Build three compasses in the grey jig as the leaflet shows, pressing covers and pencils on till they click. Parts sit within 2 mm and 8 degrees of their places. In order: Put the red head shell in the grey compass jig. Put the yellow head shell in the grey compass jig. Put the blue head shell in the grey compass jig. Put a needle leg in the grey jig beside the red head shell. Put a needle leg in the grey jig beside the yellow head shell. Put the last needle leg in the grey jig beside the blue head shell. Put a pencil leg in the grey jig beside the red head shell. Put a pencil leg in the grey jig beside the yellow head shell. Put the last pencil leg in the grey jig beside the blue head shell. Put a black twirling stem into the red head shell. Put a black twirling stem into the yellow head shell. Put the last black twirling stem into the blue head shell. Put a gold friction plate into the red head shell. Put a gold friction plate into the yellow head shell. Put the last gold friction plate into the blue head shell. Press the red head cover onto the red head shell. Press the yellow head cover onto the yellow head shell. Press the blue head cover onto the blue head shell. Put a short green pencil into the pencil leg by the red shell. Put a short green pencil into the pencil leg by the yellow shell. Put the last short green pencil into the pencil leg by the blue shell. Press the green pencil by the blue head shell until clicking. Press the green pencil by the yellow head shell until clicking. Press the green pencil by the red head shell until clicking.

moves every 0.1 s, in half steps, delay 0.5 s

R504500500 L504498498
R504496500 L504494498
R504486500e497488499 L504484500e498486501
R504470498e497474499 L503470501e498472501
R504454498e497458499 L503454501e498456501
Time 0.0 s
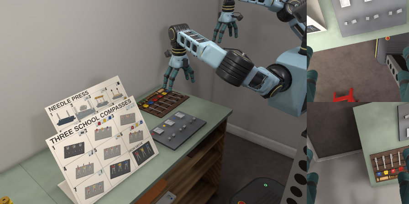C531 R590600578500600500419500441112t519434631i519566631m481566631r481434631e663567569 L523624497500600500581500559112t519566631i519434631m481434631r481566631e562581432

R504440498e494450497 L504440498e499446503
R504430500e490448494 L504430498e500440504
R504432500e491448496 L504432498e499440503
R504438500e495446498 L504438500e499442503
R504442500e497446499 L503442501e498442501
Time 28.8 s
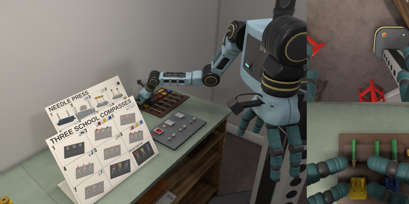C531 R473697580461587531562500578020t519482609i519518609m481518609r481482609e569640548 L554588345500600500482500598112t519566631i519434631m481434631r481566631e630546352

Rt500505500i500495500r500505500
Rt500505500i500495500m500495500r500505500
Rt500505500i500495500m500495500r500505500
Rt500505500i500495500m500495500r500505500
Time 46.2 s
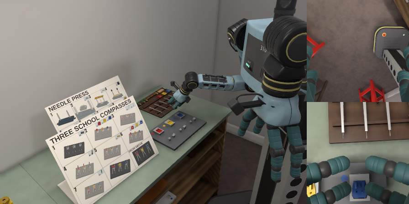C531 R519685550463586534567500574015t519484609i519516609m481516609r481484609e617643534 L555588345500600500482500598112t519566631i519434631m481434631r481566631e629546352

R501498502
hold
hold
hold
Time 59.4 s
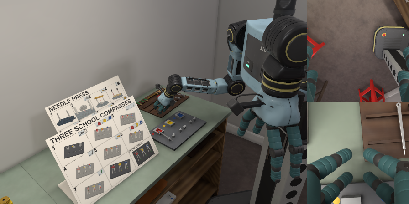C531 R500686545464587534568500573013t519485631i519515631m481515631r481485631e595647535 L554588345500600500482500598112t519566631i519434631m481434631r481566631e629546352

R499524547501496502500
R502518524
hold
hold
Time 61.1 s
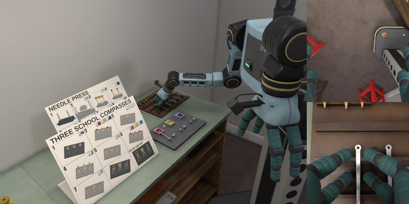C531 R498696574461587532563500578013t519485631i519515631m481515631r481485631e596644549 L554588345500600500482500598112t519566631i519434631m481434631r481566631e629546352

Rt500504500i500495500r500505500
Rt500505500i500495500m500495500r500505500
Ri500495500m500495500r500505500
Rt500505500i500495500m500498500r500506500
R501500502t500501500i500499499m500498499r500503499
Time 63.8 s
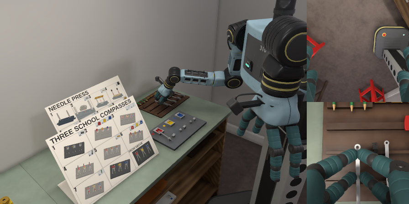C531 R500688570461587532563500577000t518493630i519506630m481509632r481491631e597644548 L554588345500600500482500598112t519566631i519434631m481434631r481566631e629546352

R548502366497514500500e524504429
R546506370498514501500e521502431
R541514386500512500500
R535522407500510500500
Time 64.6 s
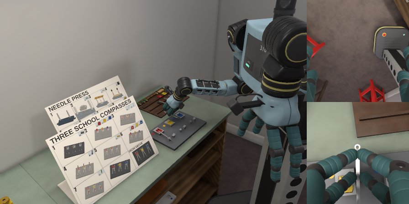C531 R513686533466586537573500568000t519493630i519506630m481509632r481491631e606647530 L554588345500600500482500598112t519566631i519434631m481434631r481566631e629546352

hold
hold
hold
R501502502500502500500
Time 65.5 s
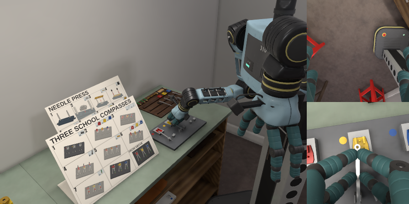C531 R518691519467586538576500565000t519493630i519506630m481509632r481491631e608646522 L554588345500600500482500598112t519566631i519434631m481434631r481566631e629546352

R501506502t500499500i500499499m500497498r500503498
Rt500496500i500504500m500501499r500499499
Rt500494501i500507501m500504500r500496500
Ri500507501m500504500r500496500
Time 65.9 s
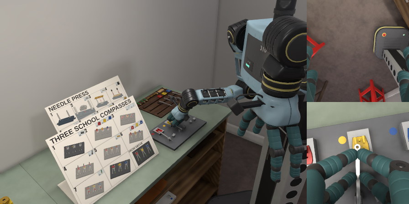C531 R518692519468586539577500563000t519493630i519506630m481509632r481491631e608646522 L554588345500600500482500598112t519566631i519434631m481434631r481566631e629546352

hold
hold
hold
R501486502
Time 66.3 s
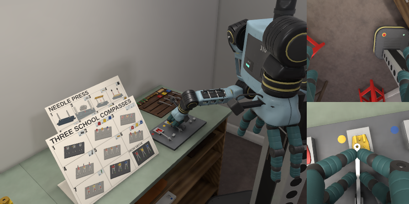C531 R518693519468586539577500563000t519491630i519507630m481510631r481490631e608646521 L555588345500600500482500598112t519566631i519434631m481434631r481566631e629546352

R501474507
R497460525500498500500e499500514
R492454550500496500500t500498500i500501500m500501500r500499500e497502528
R486462584500492500500e497500547
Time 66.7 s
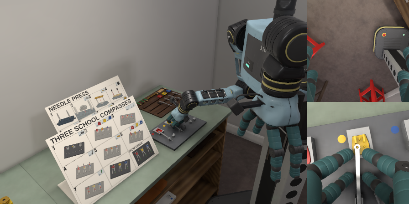C531 R518694519468586539577500563010t519487631i519513631m481514631r481487631e608646521 L554588345500600500482500598112t519566631i519434631m481434631r481566631e629546352

R480476609500490500500e497500557
R479488626500490500500i500501500r500499500e499498565
R477494633500488500500e496494568
R477496633500488500500e494492569
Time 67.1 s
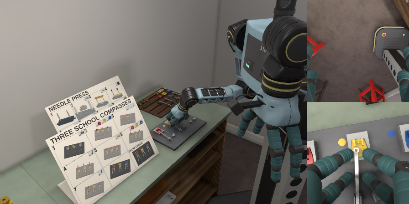C531 R518690520468586539577500564011t519487631i519514631m481514631r481486631e608646522 L554588345500600500482500598112t519566631i519434631m481434631r481566631e629546352

R478496634500488500500e494490569
R478498634501488502500e492488569
R478498634501488502500e490486567
R477502630500490503500e488484564
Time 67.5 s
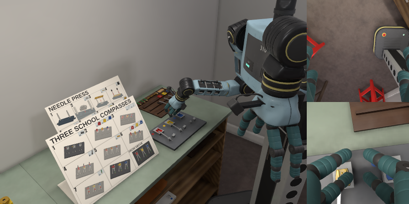C531 R515686537467587537574500568014t519485631i519515631m481515631r481485631e608646530 L554588345500600500482500598112t519566631i519434631m481434631r481566631e629546352

R479508623500490503500e486482558
R482516608501492502500e485484548
R487522588501492502500
R491526562
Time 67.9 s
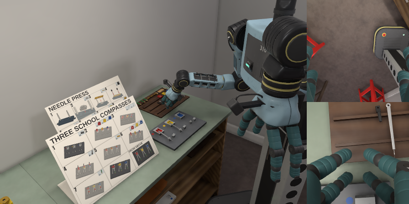C531 R511686558464587534569499573014t519485631i519515631m481515631r481485631e607645541 L554588345500600500482500598112t519566631i519434631m481434631r481566631e629546352

R495524538
R498516520500498500500
R502510509
hold
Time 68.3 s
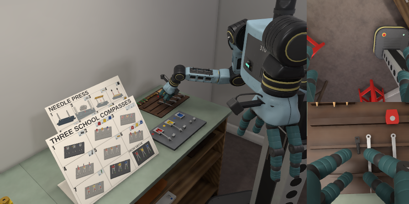C531 R507687577462587532565500576014t519485631i519515631m481515631r481485631e604642551 L554588345500600500482500598112t519566631i519434631m481434631r481566631e629546352

hold
R503500500
hold
R502504499
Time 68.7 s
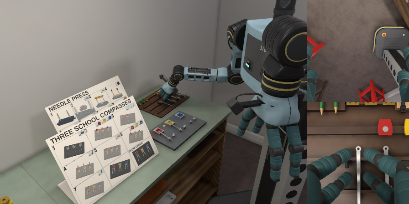C531 R506691583461587532563500578014t519485631i519515631m481515631r481485631e603641554 L554588345500600500482500598112t519566631i519434631m481434631r481566631e629546352

R502514499
R502522499
R501526502
R501522502
R501516502
hold
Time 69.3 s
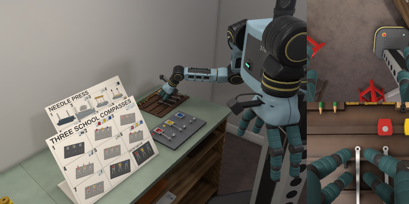C531 R506692584461587532563500578014t519485631i519515631m481515631r481485631e603641554 L554588345500600500482500598112t519566631i519434631m481434631r481566631e629546352

R501504502
hold
hold
Rt500505500i500494500m500495500r500505500
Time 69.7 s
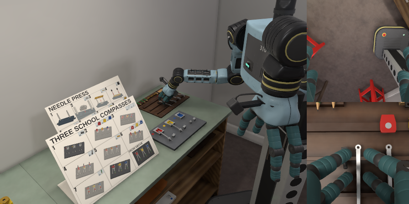C531 R506695583461587531563500578014t519485631i519515631m481515631r481485631e602642553 L554588345500600500482500598112t519566631i519434631m481434631r481566631e629546352

hold
Rt500505500i500494500m500495500r500505500
Rt500505500i500494500m500494500r500505500
Rt500505500i500494500m500494500r500505500
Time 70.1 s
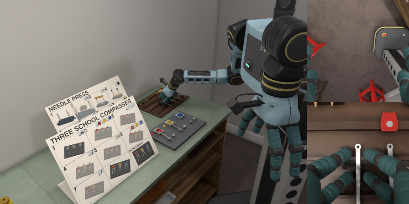C531 R506697583461587532563500578014t519485631i519515631m481515631r481485631e602642553 L554588345500600500482500598112t519566631i519434631m481434631r481566631e629546352

Rt500505500m500499500r500500499
R500496500t500502499i500496498m500494498r500505498
R500492500t500502498i500496497m500494497r500506497
R502480499m500494497
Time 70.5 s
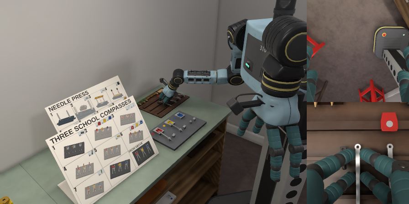C531 R506697583461587532563500578003t518490631i519509631m481510631r481489631e602642553 L554588345500600500482500598112t519566631i519434631m481434631r481566631e629546352

R504466499
R508460494e509494508
R511462486
R511470486
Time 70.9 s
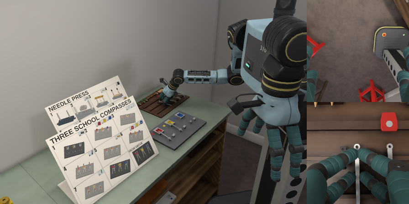C531 R506696583461587532563500578000t518493631i519506632m481509632r481490631e602642553 L554588345500600500482500598112t519566631i519434631m481434631r481566631e629546352

R508482488
hold
hold
hold
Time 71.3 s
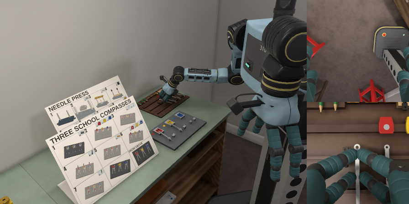C531 R506691583461587532563500578000t518493630i519506631m481509631r481490631e603642553 L554588345500600500482500598112t519566631i519434631m481434631r481566631e629546352

R506492492
R515486480500502500500
R530482455500506500500
R543484429500510500500e538506464
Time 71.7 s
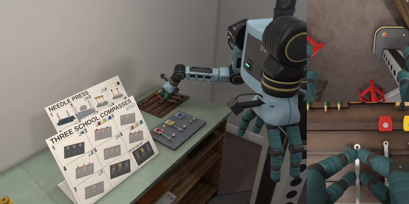C531 R507688581461587532563500578000t518493630i519506631m481509631r481490631e604641553 L554588345500600500482500598112t519566631i519434631m481434631r481566631e629546352

R555488406500512500500e549506450
R565494393500514500500e554504440
R569498385500514500500e557500433
R570500383500516500500e557496430
R569504385500516500500e554492430
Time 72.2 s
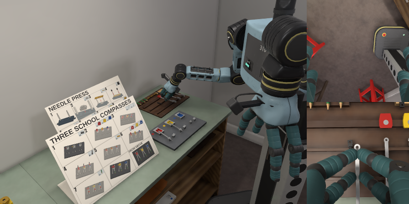C531 R509687578462587532564500577000t518493630i519506631m481509631r481490631e606642552 L554588345500600500482500598112t519566631i519434631m481434631r481566631e629546352

R565508390497514500500e551490433
R558516404499512498500e543488442
R546522421499510498500e533488452
R533526445500508500500e522490467
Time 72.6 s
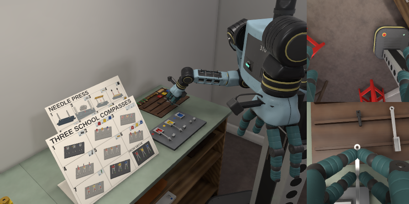C531 R518685562464586535569500572000t518493630i519506631m481509631r481490631e615642543 L554588345500600500482500598112t519566631i519434631m481434631r481566631e629546352

R521526465
R512518483
hold
hold
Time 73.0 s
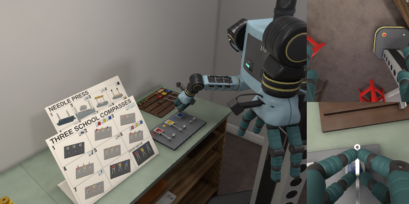C531 R529687544466586537574500567000t518493630i519506630m481509631r481490631e623641532 L555588345500600500482500598112t519566631i519434631m481434631r481566631e629546352

hold
R500506500
R500510500
R500514500
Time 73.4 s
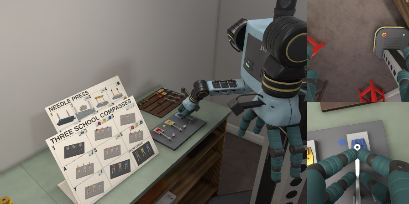C531 R533690537468586539577500564000t518493630i519506630m481509631r481490631e626639528 L555588345500600500482500598112t519566631i519434631m481434631r481566631e629546352

R501514502
R501512502
R501510502
Rt500500499i500499499m500497498r500503498
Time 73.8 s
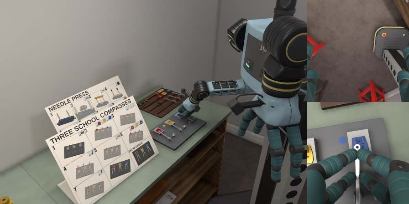C531 R533691536468586539577500564000t518493630i519506630m481509631r481490631e626639528 L555588345500600500482500598112t519566631i519434631m481434631r481566631e629546352

Rt500496500i500504500m500502499r500499499
Rt500494501i500507501m500504500r500497500
Rm500504500r500496501
hold
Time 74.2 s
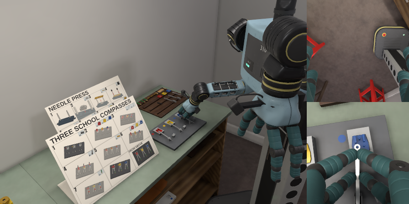C531 R533693536468586539577500564000t518493630i519506630m481509631r481490631e626639527 L555588345500600500482500598112t519566631i519434631m481434631r481566631e629546352

Rr500498500
Rt500499500
Ri500501500
hold
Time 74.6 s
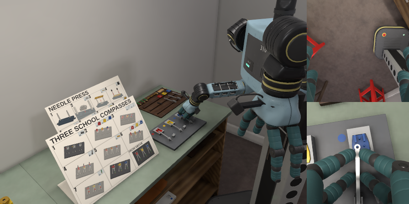C531 R533694536468586539577500564005t519489631i519510631m481511631r481488631e626639527 L555588345500600500482500598112t519566631i519434631m481434631r481566631e629546352

hold
R500486503
R499472506
R492458528500496500500
R483454555500494500500t500499500i500502500m500502500r500499500e491504533
R471464588500492500500e482506554
R463478613500490500500t500499500e475506567
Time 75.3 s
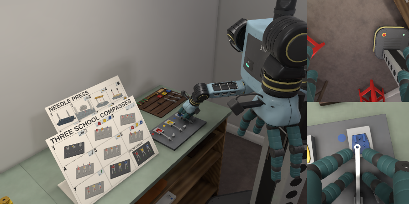C531 R533694536468586539577500564011t519486631i519513631m481513631r481486631e626639527 L555588345500600500482500598112t519566631i519434631m481434631r481566631e629546352

R459488627500488500500e471502572
R457494633500488500500e468500575
R456496636500488500500e465496575
R456498636498488501500e464492573
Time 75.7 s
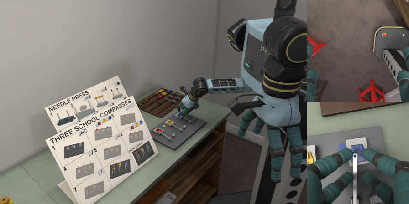C531 R532688541467586538575500566012t519486631i519514631m481514631r481486631e626640529 L555588344500600500482500598112t519566631i519434631m481434631r481566631e629546352

R458502632500488503500e463490572
R459506627500488503500e463488566
R466514610501490502500e465488555
R472520592501492502500e469490544
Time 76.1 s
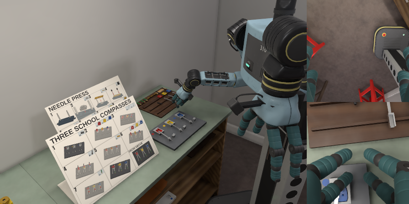C531 R525686560465587536571499570014t519485631i519515631m481515631r481485631e621640540 L555588345500600500482500598112t519566631i519434631m481434631r481566631e629546352

R481524565501494502500
R490524542
R496518521
hold
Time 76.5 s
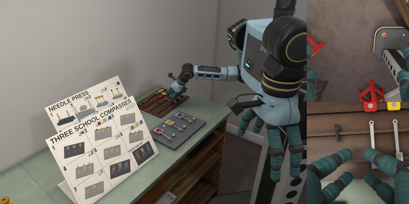C531 R518687581463587533566500575014t519485631i519515631m481515631r481485631e615639552 L555588345500600500482500598112t519566631i519434631m481434631r481566631e629546352

hold
hold
hold
hold
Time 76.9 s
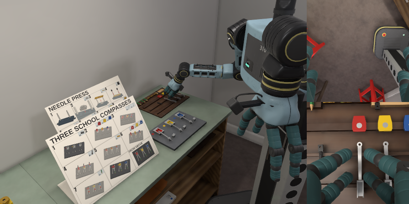C531 R515690591461587532564500577014t519485631i519515631m481515631r481485631e611638557 L554588345500600500482500598112t519566631i519434631m481434631r481566631e629546352

R501512502
R501522502
R501528502500498500500
R501526502
R501518502
R501512502500500500500
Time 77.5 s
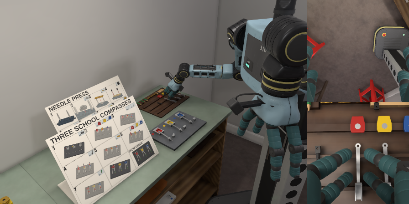C531 R514691592461587532563500577014t519485631i519515631m481515631r481485631e610638558 L554588345500600500482500598112t519566631i519434631m481434631r481566631e629546352

R500506500
hold
hold
Rt500505500i500494500m500495500r500505500
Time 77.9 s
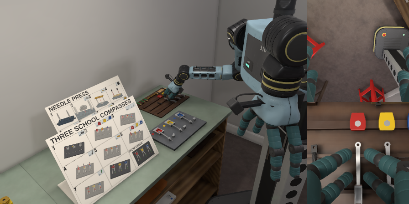C531 R514695592461587532563500578014t519485631i519515631m481515631r481485631e610638557 L554588345500600500482500598112t519566631i519434631m481434631r481566631e629546352

R503500500
Rt500505500i500494500m500495500
Rt500505500i500494500m500495500r500505500
Rt500505500i500494500m500495500r500505500
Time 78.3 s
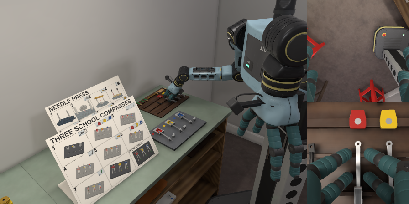C531 R514697592461587532563500578014t519485631i519515631m481515631r481485631e609639557 L554588345500600500482500598112t519566631i519434631m481434631r481566631e629546352

Rt500505500m500494500r500502500
Rt500502499i500496498m500495498r500504498
R501496502t500502498i500495497m500494497r500505497
R500488500
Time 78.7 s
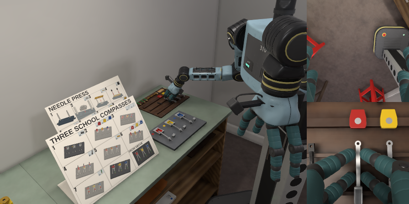C531 R514697592461587532563500578003t518490631i519510631m481511631r481490631e609639556 L554588345500600500482500598112t519566631i519434631m481434631r481566631e629546352

R500474500
R499462496
R501458489i500497498
R500464482e505496503
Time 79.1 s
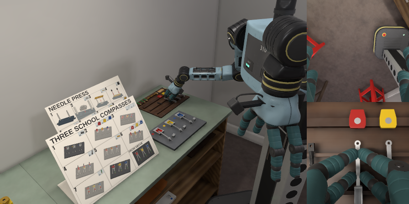C531 R515696592461587532563500578000t518493631i519507632m481510632r481491631e609639556 L555588345500600500482500598112t519566631i519434631m481434631r481566631e629546352

R502476483
hold
hold
hold
